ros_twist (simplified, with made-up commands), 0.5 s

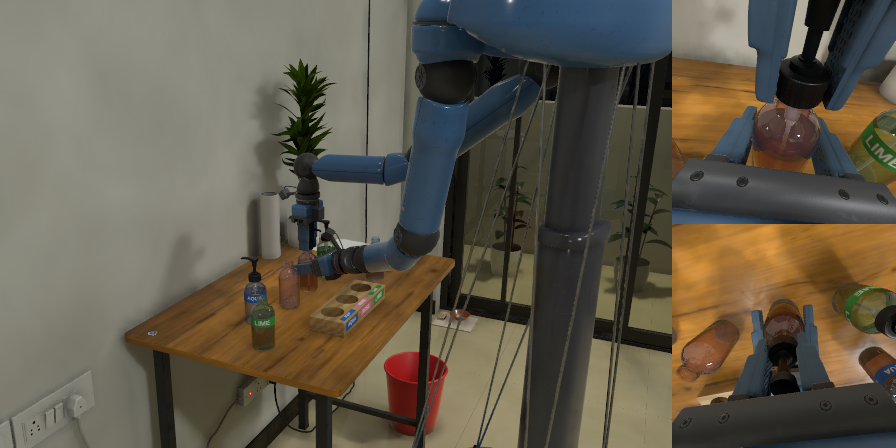R 601 62 887, 0 0 -100, 22 -98 0, 30. L 618 65 818, 95 14 -30, 14 -99 0, 60. Base. Camera -628 1340 1500, 63 -72 -30, -75 -66 1

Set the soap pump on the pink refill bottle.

right_twist: {linear: {x: 0.000, y: -0.001, z: -0.016}, angular: {x: 0.01, y: 0.00, z: -1.30}}
right_gripper: {position: 0.000}
left_twist: {linear: {x: 0.000, y: 0.000, z: 0.000}, angular: {x: 0.00, y: 0.00, z: 0.00}}
left_gripper: {position: 0.050}
cmd_vel: {linear: {x: 0.000, y: 0.000}, angular: {z: 0.000}}
